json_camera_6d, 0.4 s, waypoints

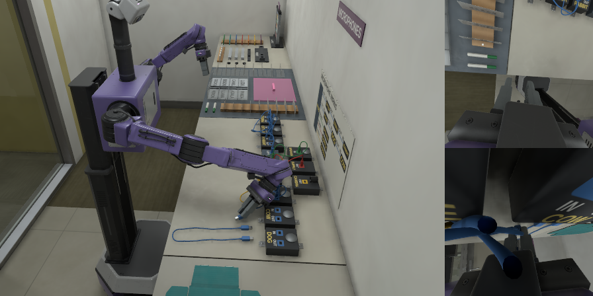R 78 242 1320, -63 77 9, 47 48 -74, 11. L -88 -402 1895, 19 93 32, -12 35 -93, 28. Base. Camera 951, 0 -84 -54
{"right": {"position": [0.078, 0.242, 1.320], "rotation": [0.611, 0.429, 0.665, 0.473, 0.476, -0.741], "gripper": 0.011}, "left": {"position": [-0.088, -0.402, 1.895], "rotation": [0.975, -0.136, -0.177, -0.120, 0.349, -0.929], "gripper": 0.028}, "base": [0.000, 0.000, 0.000]}

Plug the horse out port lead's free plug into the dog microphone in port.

{"right": {"position": [0.033, 0.225, 1.280], "rotation": [0.627, 0.439, 0.644, 0.459, 0.460, -0.760], "gripper": 0.000}, "left": {"position": [-0.088, -0.402, 1.895], "rotation": [0.975, -0.136, -0.177, -0.120, 0.350, -0.929], "gripper": 0.028}, "base": [0.000, 0.000, 0.000]}
